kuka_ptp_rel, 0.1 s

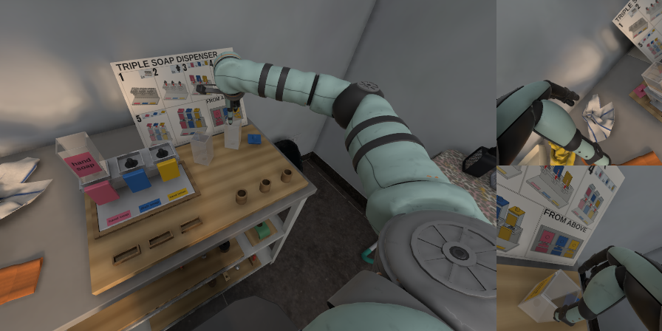R joints 81 60 -67 82 85 -100 113, 633 -312 990, -1 1 -100, 76 -65 -1, 41, tips 12 3 105, 13 76 105, 5 37 63. L joints 132 85 -93 104 124 -92 74, 498 262 1241, 0 0 -100, -100 0 0, 81, tips 13 10 103, 18 -89 104, 3 -90 105. Torso joints 243. Base. Head -31 41. Camera 131 -43 1368, 55 -39 -74, -51 -86 7

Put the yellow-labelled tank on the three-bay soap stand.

R: PTP_REL {A1 -0.42, A2 -0.07, A3 -0.11, A4 0.15, A5 -0.72, A6 0.45, A7 0.18}
R: GRIP(40.7)
